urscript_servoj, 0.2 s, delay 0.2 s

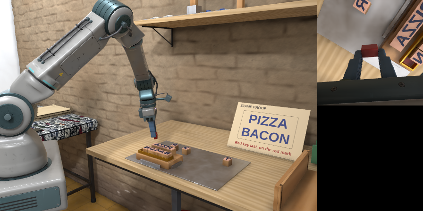R joints 5 45 40 104 -50 42 -89, 554 212 88, 14 -1 -99, -45 -89 -6, 27. Torso joints 550. Base. Camera 143 -803 433, 39 90 -20, 92 -40 -2
servoj([0.0814, 0.7785, 0.7054, 1.8178, -0.8689, 0.7391, -1.5569])
rq_move(192)
set_torso([0.550])
set_base([0.000, 0.000, 0.0000])

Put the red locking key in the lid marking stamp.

servoj([-0.0631, 0.5216, 0.4433, 2.1627, -1.0896, 0.3548, -0.8610])
rq_move(255)
set_base([0.000, 0.000, 0.0001])
